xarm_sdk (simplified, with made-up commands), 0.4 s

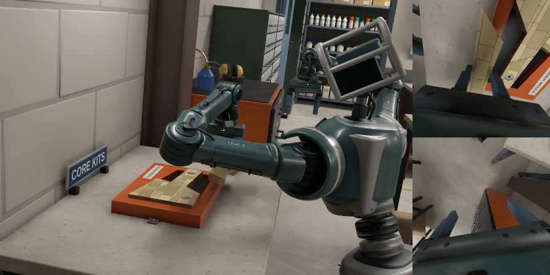R 416 -376 183, 0 0 -100, 47 88 0, 110. L 325 202 93, 0 -1 -100, 85 53 -1, 41. Base. Camera -512 1267 509, 63 -74 -24, -74 -66 10
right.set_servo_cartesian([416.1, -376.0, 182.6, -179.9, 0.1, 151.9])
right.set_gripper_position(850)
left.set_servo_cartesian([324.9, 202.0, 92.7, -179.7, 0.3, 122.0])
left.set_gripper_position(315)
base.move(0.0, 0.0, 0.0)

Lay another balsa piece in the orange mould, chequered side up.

right.set_servo_cartesian([416.0, -375.9, 182.7, -179.8, 0.1, 151.9])
left.set_servo_cartesian([349.3, 250.1, 81.1, -179.9, 0.1, 117.3])
left.set_gripper_position(274)
base.move(-0.1, -0.1, 0.0)
